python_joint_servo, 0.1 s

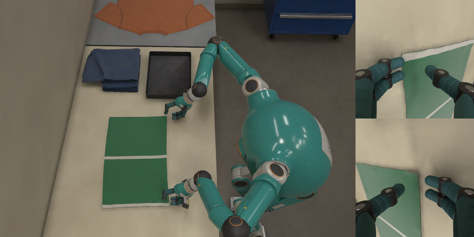R joints 87 86 -54 141 -125 81 81, 495 -230 43, 59 0 -81, -81 0 -59, 30, tips 0 -24 145, 12 23 146, -12 23 146. L joints 143 88 -121 141 52 -62 -86, 496 233 43, 59 0 -81, 81 -1 59, 30, tips 0 24 145, 12 -23 146, -12 -23 146. Torso joints 340. Base. Camera 457 950 1651, 0 -58 -81, -100 0 0
right.servo_j([1.519, 1.504, -0.938, 2.463, -2.176, 1.406, 1.415])
right.gripper.move(0.030)
right.move_thumb(0.000, -0.024, 0.145)
right.move_index(0.012, 0.023, 0.146)
right.move_middle(-0.012, 0.023, 0.146)
left.servo_j([2.504, 1.532, -2.105, 2.461, 0.913, -1.077, -1.501])
left.gripper.move(0.030)
left.move_thumb(0.000, 0.024, 0.145)
left.move_index(0.012, -0.023, 0.146)
left.move_middle(-0.012, -0.023, 0.146)
torso.move(0.340)
base.move(0.000, 0.000, 0.000)

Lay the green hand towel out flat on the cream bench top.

right.servo_j([1.565, 1.515, -0.913, 2.420, -2.031, 1.433, 1.356])
right.move_middle(-0.012, 0.024, 0.146)
left.servo_j([2.564, 1.561, -2.097, 2.418, 1.097, -1.065, -1.638])
left.move_thumb(0.000, 0.025, 0.145)
